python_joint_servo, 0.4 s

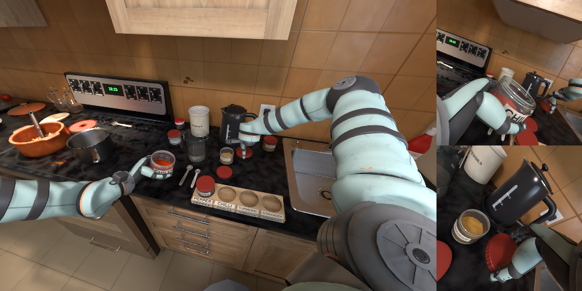R joints 99 76 -128 98 -138 57 -93, 507 -448 93, -3 -5 -100, 77 -64 1, 68, tips 13 1 105, 18 81 105, 3 81 105. L joints 106 37 -122 104 -42 -38 -116, 470 -90 206, -17 -91 -38, -98 21 -7, 53, tips 13 -7 104, 17 -74 104, 3 -72 107. Torso joints 348. Base. Camera 86 -47 577, 67 -41 -62, -51 -86 2
right.servo_j([1.734, 1.324, -2.231, 1.711, -2.417, 0.990, -1.630])
right.gripper.move(0.068)
right.move_thumb(0.013, 0.001, 0.105)
right.move_index(0.018, 0.081, 0.105)
right.move_middle(0.003, 0.081, 0.105)
left.servo_j([1.855, 0.650, -2.121, 1.817, -0.731, -0.655, -2.030])
left.gripper.move(0.053)
left.move_thumb(0.013, -0.007, 0.104)
left.move_index(0.017, -0.074, 0.104)
left.move_middle(0.003, -0.072, 0.107)
torso.move(0.348)
base.move(0.000, 0.000, 0.000)

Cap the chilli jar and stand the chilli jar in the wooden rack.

right.servo_j([1.920, 1.264, -2.196, 1.916, -2.435, 1.134, -1.928])
right.gripper.move(0.053)
right.move_thumb(0.016, 0.044, 0.097)
right.move_index(0.017, 0.047, 0.102)
right.move_middle(0.004, 0.067, 0.105)
left.servo_j([1.855, 0.648, -2.122, 1.816, -0.728, -0.655, -2.032])
left.gripper.move(0.038)
left.move_thumb(0.016, -0.050, 0.092)
left.move_index(0.017, -0.047, 0.101)
left.move_middle(0.004, -0.046, 0.100)
